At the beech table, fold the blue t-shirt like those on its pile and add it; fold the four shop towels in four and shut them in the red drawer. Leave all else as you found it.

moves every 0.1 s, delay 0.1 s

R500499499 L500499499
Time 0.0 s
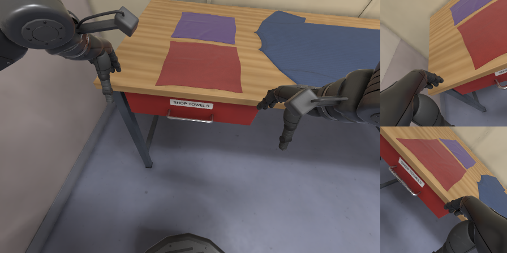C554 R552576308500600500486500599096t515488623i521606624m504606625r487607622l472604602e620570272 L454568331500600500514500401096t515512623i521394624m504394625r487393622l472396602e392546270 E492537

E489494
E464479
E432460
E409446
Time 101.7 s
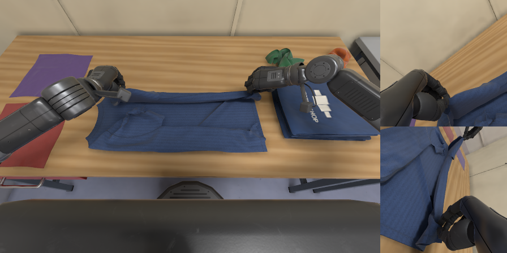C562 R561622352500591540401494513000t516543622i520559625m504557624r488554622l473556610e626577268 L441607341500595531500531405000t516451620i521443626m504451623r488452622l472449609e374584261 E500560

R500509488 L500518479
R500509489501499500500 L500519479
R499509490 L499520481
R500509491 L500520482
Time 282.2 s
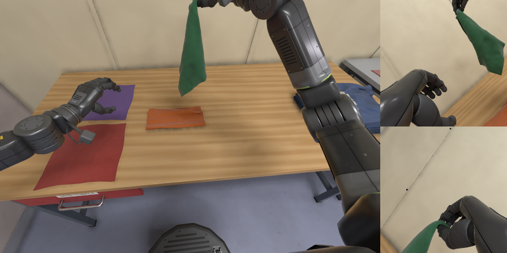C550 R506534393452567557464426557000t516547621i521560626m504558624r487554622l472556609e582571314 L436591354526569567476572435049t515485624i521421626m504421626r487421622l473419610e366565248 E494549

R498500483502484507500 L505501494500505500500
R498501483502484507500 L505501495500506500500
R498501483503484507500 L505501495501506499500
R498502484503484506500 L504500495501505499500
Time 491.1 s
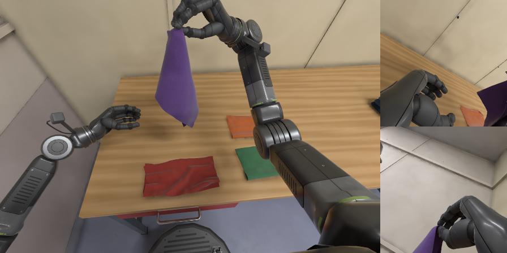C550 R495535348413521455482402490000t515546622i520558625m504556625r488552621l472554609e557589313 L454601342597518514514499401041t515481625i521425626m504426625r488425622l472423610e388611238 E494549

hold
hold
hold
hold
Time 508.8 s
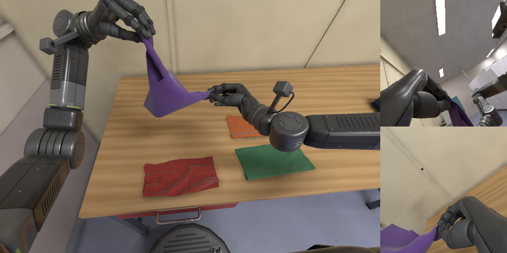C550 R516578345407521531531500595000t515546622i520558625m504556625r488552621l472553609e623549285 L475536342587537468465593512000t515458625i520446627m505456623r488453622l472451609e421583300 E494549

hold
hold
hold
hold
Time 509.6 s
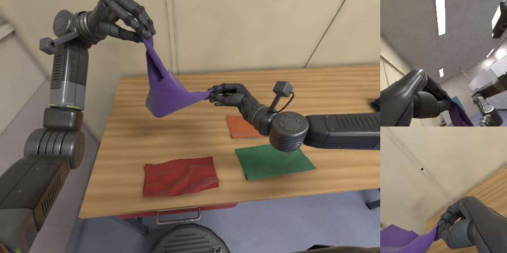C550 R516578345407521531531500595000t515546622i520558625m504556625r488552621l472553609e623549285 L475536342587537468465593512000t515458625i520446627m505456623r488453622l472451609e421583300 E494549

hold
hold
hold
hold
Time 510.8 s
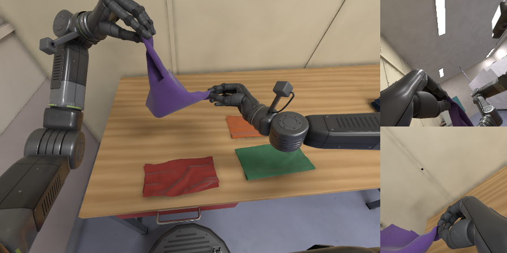C550 R516578345407521531531500595000t515546622i520558625m504556625r488552621l472553609e623549285 L475536342587537468465593512000t515458625i520446627m505456623r488453622l472451609e421583300 E494549

hold
hold
hold
hold
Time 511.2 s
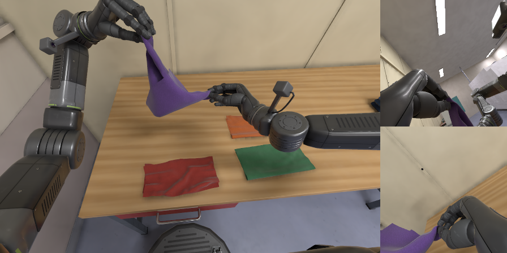C550 R516578345407521531531500595000t515546622i520558625m504556625r488552621l472553609e623549285 L475536342587537468465593512000t515458625i520446627m505456623r488453622l472451609e421583300 E494549

hold
hold
hold
hold
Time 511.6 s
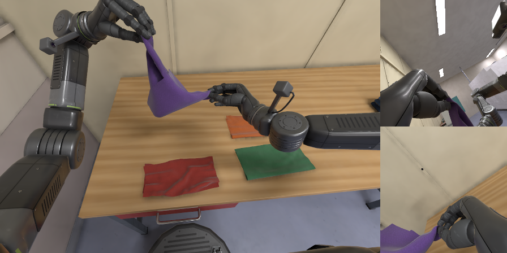C550 R516578345407521531531500595000t515546622i520558625m504556625r488552621l472553609e623549285 L475536342587537468465593512000t515458625i520446627m505456623r488453622l472451609e421583300 E494549

hold
hold
hold
hold
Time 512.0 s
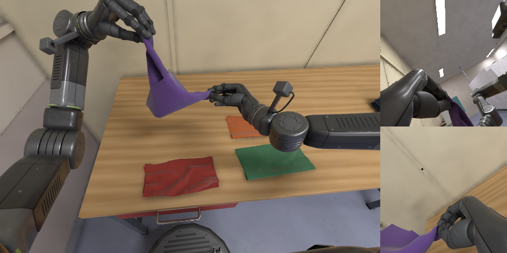C550 R516578345407521531531500595000t515546622i520558625m504556625r488552621l472553609e623549285 L475536342587537468465593512000t515458625i520446627m505456623r488453622l472451609e421583300 E494549

hold
hold
hold
R500499499
Rt502509497i500491497m500495498r500501500l500502500
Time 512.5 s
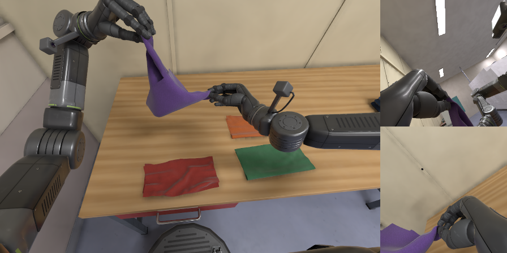C550 R516578345407521531531500595000t515546622i520558625m504556625r488552621l472553609e623549285 L475536342587537468465593512000t515458625i520446627m505456623r488453622l472451609e421583300 E494549

Rt501497501i500497499m500500499r500505500l500506500
R500499498t500488503i501503500m500505500r500509500l501507500
Rt500486503i500503500m500506500r500509500l500508500
Rt500487502l500506500
Rt500495500m500502500
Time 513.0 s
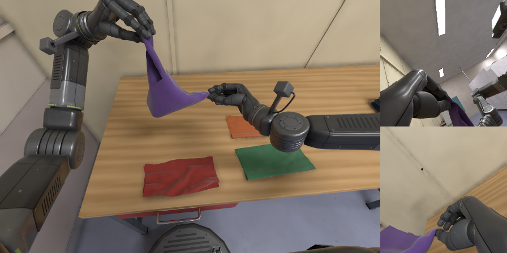C550 R516578345407521531531500595008t515537624i521560625m504560625r488560621l473561609e623549285 L475536342587537468465593512000t515458625i520446627m505456623r488453622l472451609e421583300 E494549

hold
Rt500499500i500502500m500501500r500502500l500502500
R500499499t500497500i500504500m500503500r500504500l500504500
R501500499i500503500r500503500l500503500
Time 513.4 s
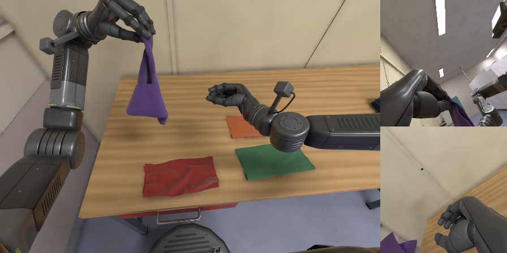C550 R516578345407521531531500595016t515531624i521562625m504562625r488562621l472565609e623549285 L475536342587537468465593512000t515458625i520446627m505456623r488453622l472451609e421583300 E494549

R503501499t500494500i500506500m500506500r500506500l500506500 L499499499
R506503499t500498500i500502500m500502500r500502500l500502500
R514509497t500493500i500507500m500507500r500506500l500506500
R521514496t500498500i500502500m500502500r500502500l500501500
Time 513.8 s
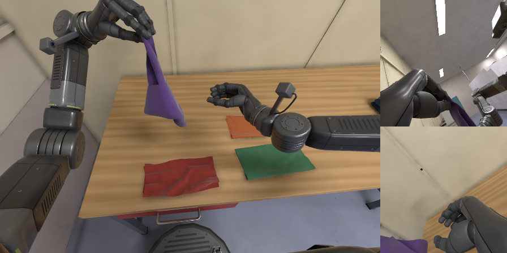C550 R517579345407521531531500595026t515526624i521567625m504567625r488568621l472570609e624550283 L475536342587537468465593512000t515458625i520446627m505456623r488453622l472451609e421583300 E494549

R524519495500498502500t500493500i500506500m500506500r500506500l500506500 L499499498
R521521495501495504500i500504500
R516523495501493504500
R512521496501493504500
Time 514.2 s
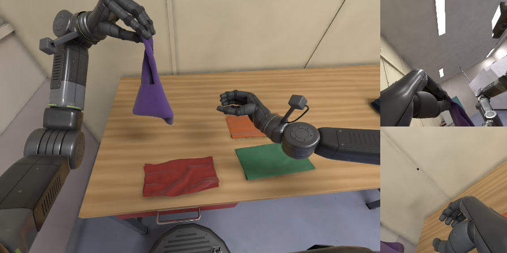C550 R525585344406519529530501596035t515522624i521572626m504572625r488572621l472574609e629554274 L475536342587537468465593512000t515458625i520446627m505456623r488453622l472451609e421583300 E494549

R507516496501495503500
R504511497501497501500
R501504498
hold
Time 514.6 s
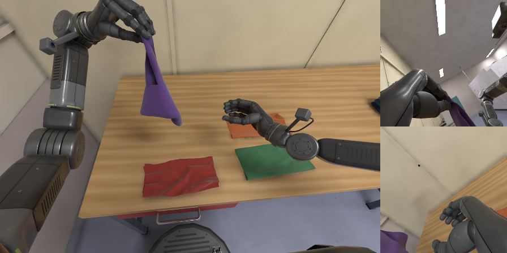C550 R530593342403514521521500598040t515519624i521574626m504574625r488574621l472576609e630558270 L475536342587537468465593512000t515458625i520446627m505456623r488453622l472451609e421583300 E494549

hold
hold
hold
hold
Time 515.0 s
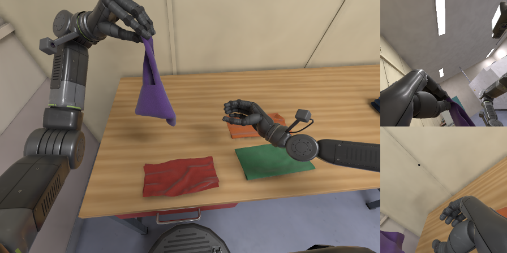C550 R530594342403514521521500598040t515519624i521574626m504574625r488574621l472576609e630558270 L475536342587537468465593512000t515458625i520446627m505456623r488453622l472451609e421583300 E494549

R497499499
hold
hold
hold
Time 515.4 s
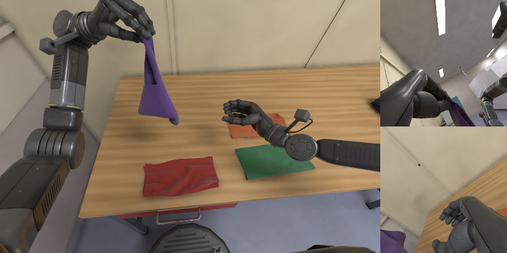C550 R530594342403514521521500598040t515519624i521574626m504574625r488574621l472576609e630558271 L475536342587537468465593512000t515458625i520446627m505456623r488453622l472451609e421583300 E494549

hold
hold
hold
hold
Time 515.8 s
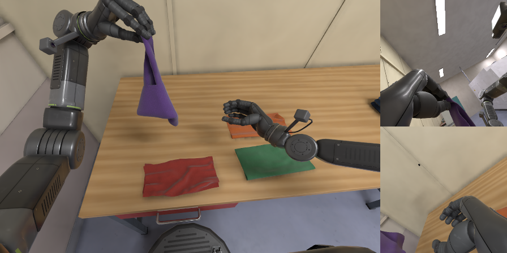C550 R530594342403514521521500598040t515519624i521574626m504574625r488574621l472576609e630558271 L475536342587537468465593512000t515458625i520446627m505456623r488453622l472451609e421583300 E494549

hold
hold
hold
hold
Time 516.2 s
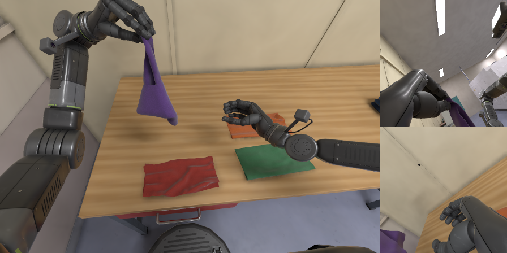C550 R530594342403514521521500598040t515519624i521574626m504574625r488574621l472576609e630558271 L475536342587537468465593512000t515458625i520446627m505456623r488453622l472451609e421583300 E494549

hold
hold
hold
hold
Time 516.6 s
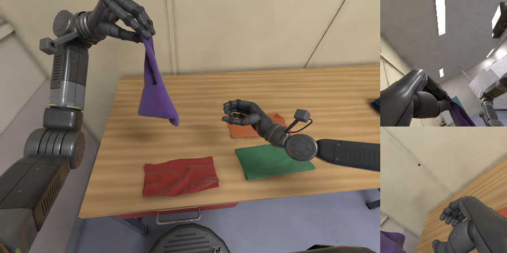C550 R530594342403514521521500598040t515519624i521574626m504574625r488574621l472576609e630558271 L475536342587537468465593512000t515458625i520446627m505456623r488453622l472451609e421583300 E494549

hold
hold
hold
hold
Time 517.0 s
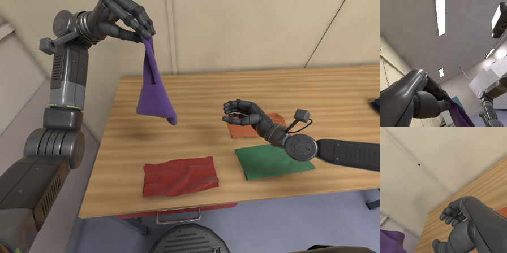C550 R530594342403514521521500598040t515519624i521574626m504574625r488574621l472576609e630558271 L475536342587537468465593512000t515458625i520446627m505456623r488453622l472451609e421583300 E494549

hold
hold
hold
hold
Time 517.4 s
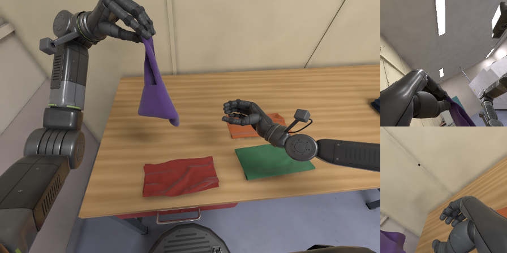C550 R530594342403514521521500598040t515519624i521574626m504574625r488574621l472576609e630558271 L475536342587537468465593512000t515458625i520446627m505456623r488453622l472451609e421583300 E494549

hold
hold
hold
hold
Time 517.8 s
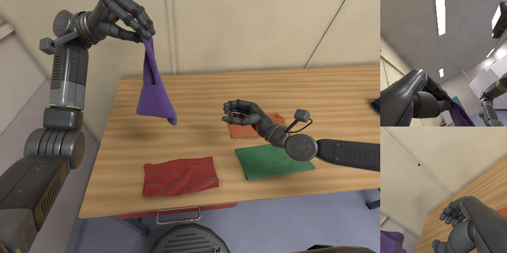C550 R530594342403514521521500598040t515519624i521574626m504574625r488574621l472576609e630558271 L475536342587537468465593512000t515458625i520446627m505456623r488453622l472451609e421583300 E494549

hold
hold
hold
hold
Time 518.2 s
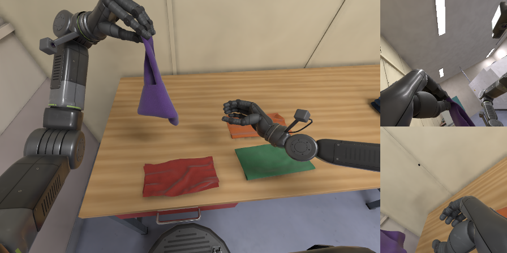C550 R530594342403514521521500598040t515519624i521574626m504574625r488574621l472576609e630558271 L475536342587537468465593512000t515458625i520446627m505456623r488453622l472451609e421583300 E494549

hold
hold
hold
hold
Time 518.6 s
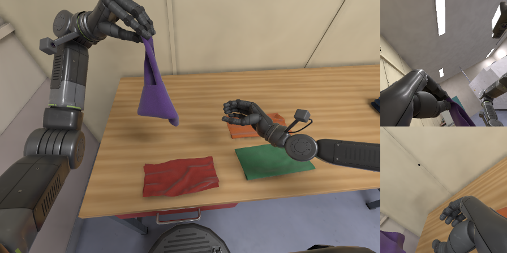C550 R530594342403514521521500598040t515519624i521574626m504574625r488574621l472576609e630558271 L475536342587537468465593512000t515458625i520446627m505456623r488453622l472451609e421583300 E494549

hold
hold
hold
hold
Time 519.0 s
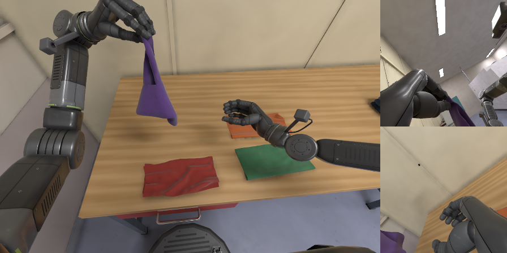C550 R530594342403514521521500598040t515519624i521574626m504574625r488574621l472576609e630558271 L475536342587537468465593512000t515458625i520446627m505456623r488453622l472451609e421583300 E494549

hold
hold
hold
hold
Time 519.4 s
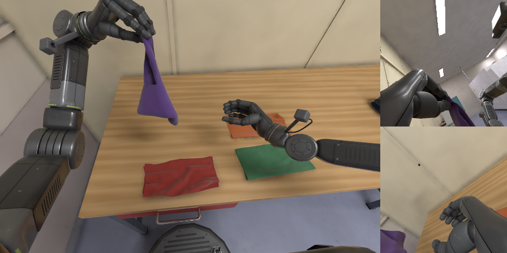C550 R530594342403514521521500598040t515519624i521574626m504574625r488574621l472576609e630558271 L475536342587537468465593512000t515458625i520446627m505456623r488453622l472451609e421583300 E494549

hold
hold
hold
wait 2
L501513484
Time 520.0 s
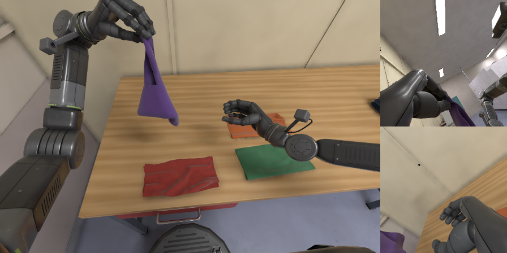C550 R530594342403514521521500598040t515519624i521574626m504574625r488574621l472576609e630558271 L475536342587537468465593512000t515458625i520446627m505456623r488453622l472451609e421583300 E494549

L502523474
L500506487
R499498498 L497477511
L497460525
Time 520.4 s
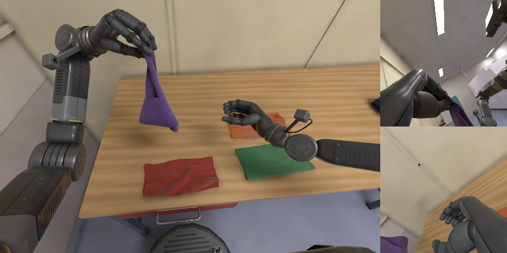C550 R530594342403514521521500598040t515519624i521574626m504574625r488574621l472576609e630558271 L476541337587537468465593512000t515458625i520446627m505456623r488453622l472451609e420590297 E494549

L497458528
L497457528
L496457527
L497465521
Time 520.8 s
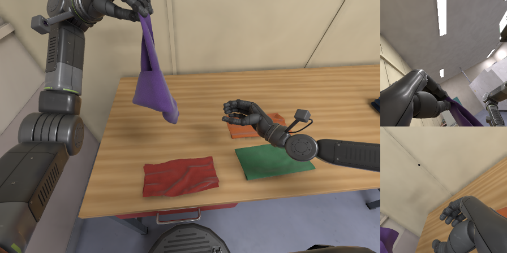C550 R530594342403514521521500598040t515519624i521574626m504574625r488574621l472576609e630558270 L474525348587537468465593512000t515458625i520446627m505456623r488453622l472451609e424571305 E494549

L499493502e498490501
L501523483
L500539472
L500540470
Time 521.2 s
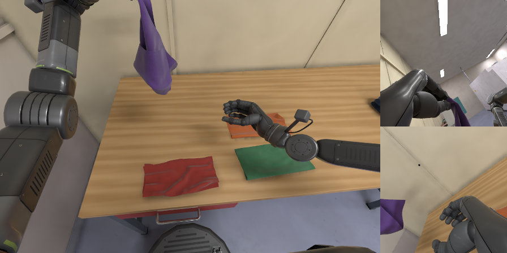C550 R529594342403514521521500598040t515519624i521574626m504574625r488574621l472576609e630558270 L474519351587538468465593512000t514458625i520446627m505456623r488453622l472451609e424565306 E494549

L502540469
L502540470
L501530477
L499503497
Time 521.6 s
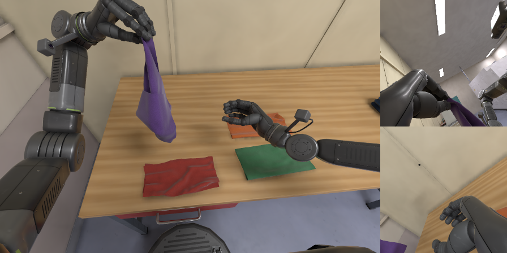C550 R530593342403514521521500598040t515519624i521574626m504574625r488574621l472576609e630558270 L476538339587537469465593512000t514458625i520446627m505456623r488453622l472451609e421587298 E494549

L497474516
L497459526
L497458528
L497458527
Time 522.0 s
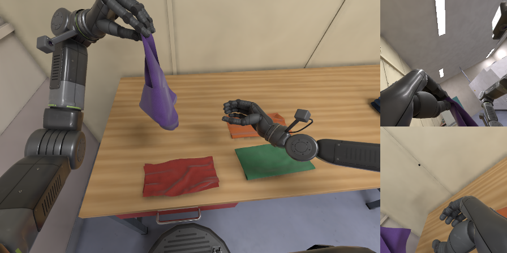C550 R530594342403514521521500598040t515519624i521574626m504574625r488574621l472576609e630558270 L475532342587537468465593512000t514458625i520446627m505456623r488453622l472451609e422581302 E494549

L496457527
L497470518
L499503498e496502499
L501533481e486548489
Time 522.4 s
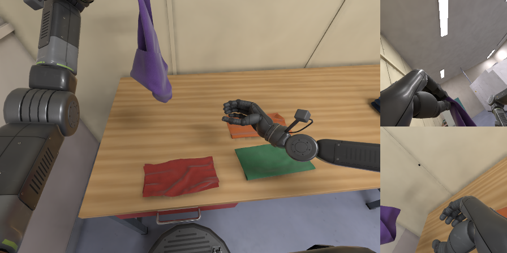C550 R530594342403514521521500598040t515519624i521574626m504574625r488574621l472576609e630558270 L474517353587537468465593512000t515458625i520446627m505456623r488453622l472451609e426558308 E494549

L500547473
L500542474
L500525483
L500508493
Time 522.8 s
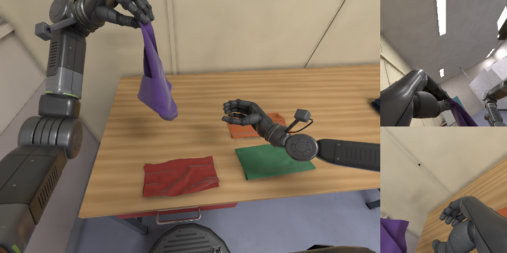C550 R530593342403514521521500598040t515519624i521574626m504574625r488574621l472576609e630558270 L475532345587537468465593512000t515458625i520446627m505456623r488453622l472451609e422578302 E494549

hold
hold
hold
hold
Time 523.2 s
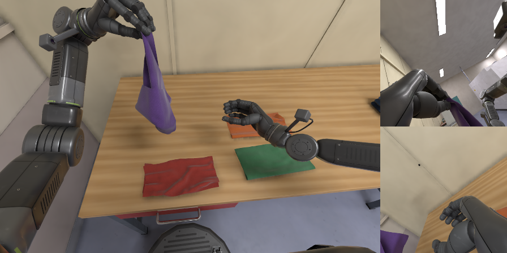C550 R530593342403514521521500598040t515519624i521574626m504574625r488574621l472576609e630558270 L475535343587537468465593512000t515458625i520446627m505456623r488453622l472451609e421581301 E494549

hold
hold
hold
hold
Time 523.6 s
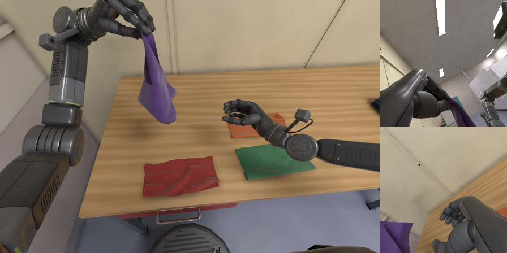C550 R530593342403514521521500598040t515519624i521574626m504574625r488574621l472576609e630558270 L475535343587537468465593512000t515458625i520446627m505456623r488453622l472451609e421581301 E494549

hold
hold
hold
hold
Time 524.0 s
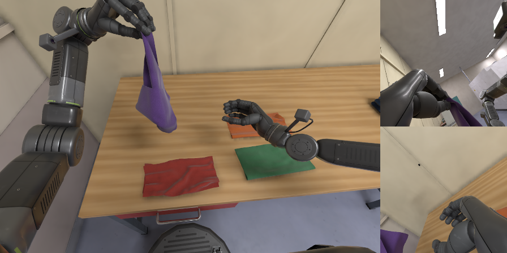C550 R530593342403514521521500598040t515519624i521574626m504574625r488574621l472576609e630558270 L475535343587537468465593512000t515458625i520446627m505456623r488453622l472451609e421581301 E494549

hold
hold
hold
hold
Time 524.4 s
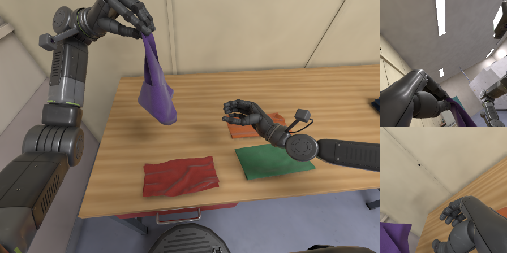C550 R530593342403514521521500598040t515519624i521574626m504574625r488574621l472576609e630558270 L475535343587537468465593512000t515458625i520446627m505456623r488453622l472451609e421581301 E494549

hold
hold
hold
hold
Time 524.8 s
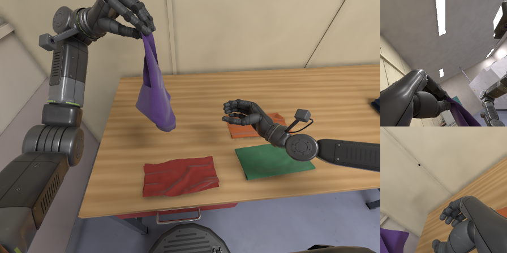C550 R530593342403514521521500598040t515519624i521574626m504574625r488574621l472576609e630558270 L475535343587537468465593512000t515458625i520446627m505456623r488453622l472451609e421581301 E494549

hold
hold
hold
hold
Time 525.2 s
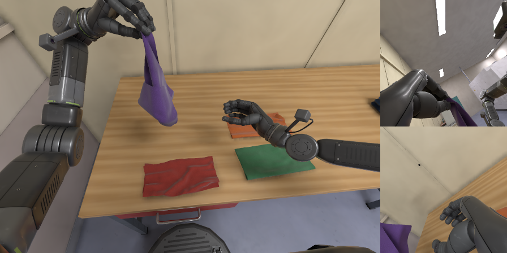C550 R530593342403514521521500598040t515519624i521574626m504574625r488574621l472576609e630558270 L475535343587537468465593512000t515458625i520446627m505456623r488453622l472451609e421581301 E494549

hold
hold
hold
hold
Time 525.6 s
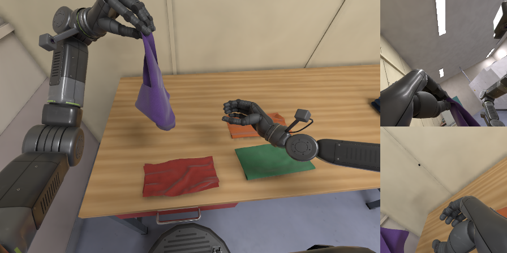C550 R530593342403514521521500598040t515519624i521574626m504574625r488574621l472576609e630558270 L475535343587537468465593512000t515458625i520446627m505456623r488453622l472451609e421581301 E494549

hold
hold
hold
hold
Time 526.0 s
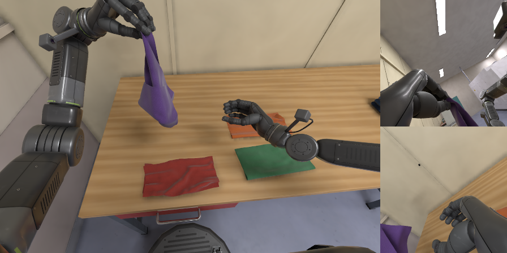C550 R530593342403514521521500598040t515519624i521574626m504574625r488574621l472576609e630558270 L475535343587537468465593512000t515458625i520446627m505456623r488453622l472451609e421581301 E494549

hold
hold
hold
hold
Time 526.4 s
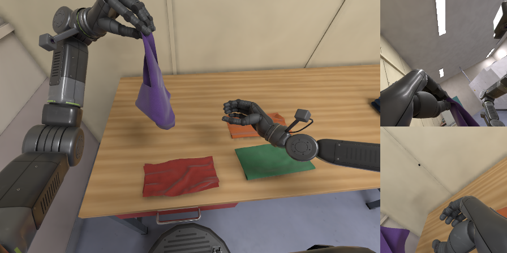C550 R530593342403514521521500598040t515519624i521574626m504574625r488574621l472576609e630558270 L475535343587537468465593512000t515458625i520446627m505456623r488453622l472451609e421581301 E494549

hold
hold
hold
hold
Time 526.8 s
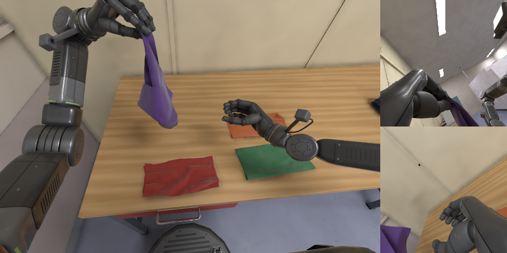C550 R530593342403514521521500598040t515519624i521574626m504574625r488574621l472576609e630558270 L475535343587537468465593512000t515458625i520446627m505456623r488453622l472451609e421581301 E494549

hold
hold
hold
hold
